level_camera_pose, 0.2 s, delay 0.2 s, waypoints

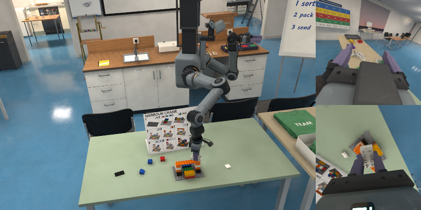R 175 1102 1245, 0 100 0, -33 0 -94, 30. L 748 592 1972, 91 -2 -42, -42 -3 -90, 94. Base. Camera 2014, -3 50 87, 100 6 0
R544776561500600500467500406030 L687648743591498458458497410094 B500500500

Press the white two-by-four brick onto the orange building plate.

R523777565500600500505500400000 L687648743591499458458497409094
